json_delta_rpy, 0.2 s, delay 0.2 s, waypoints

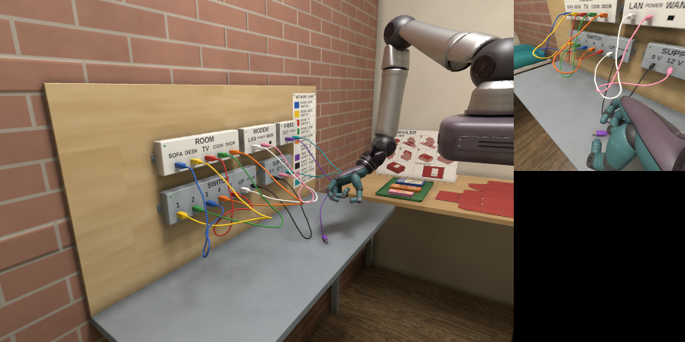R 397 28 949, -20 52 -83, 93 36 1, 17, tips 17 25 107, 17 69 108, 6 44 74, -10 40 66, -22 39 60. Base. Camera 56 868 1278, 61 -75 -24, -78 -62 -4

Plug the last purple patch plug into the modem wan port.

{"arm": {"position": {"x": 29.6, "y": 1.6, "z": -67.7}, "rotation": {"roll": -0.1, "pitch": -0.1, "yaw": 4.7}, "thumb": {"thumb_x": 0.0, "thumb_y": -0.1, "thumb_z": 0.0}, "index": {"index_x": 0.2, "index_y": -0.4, "index_z": 0.2}, "middle": {"middle_x": 0.5, "middle_y": 0.0, "middle_z": 0.3}, "ring": {"ring_x": 0.0, "ring_y": -0.1, "ring_z": 0.0}, "little": {"little_x": 0.0, "little_y": -0.1, "little_z": -0.3}}, "base": {"forward": 0.1, "left": 0.0, "turn_left": 0.0}}
